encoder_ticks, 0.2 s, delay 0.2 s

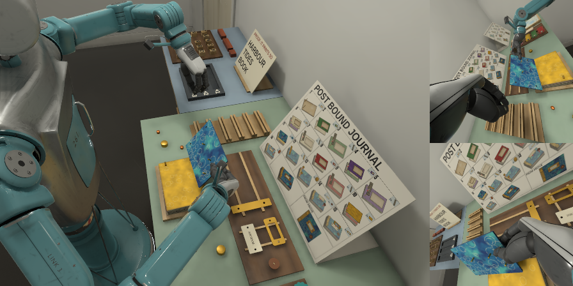R joints 41 54 -37 109 89 -53 83, 495 -141 126, -14 96 -25, 75 -6 -66, 0, tips 15 43 123, 21 55 126, 4 56 124. L joints 87 45 -65 113 81 -72 11, 493 111 209, 0 0 -100, -57 82 0, 0, tips 15 -44 122, 21 -54 124, 4 -54 123. Torso joints 258. Base. Camera 368 -623 781, 17 65 -74, 97 -25 1
2512,2658,1629,3286,3059,1442,2989,0,15,43,123,21,55,126,4,56,124,3041,2557,1308,3329,2972,1232,2170,0,15,-44,122,21,-54,124,4,-54,123,258,0,0,2048

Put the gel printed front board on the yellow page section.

2563,2689,1594,3260,3182,1230,3175,0,20,76,103,19,29,112,5,45,119,3039,2558,1310,3325,2980,1233,2156,4,15,-37,124,21,-57,125,4,-57,125,258,0,0,2048
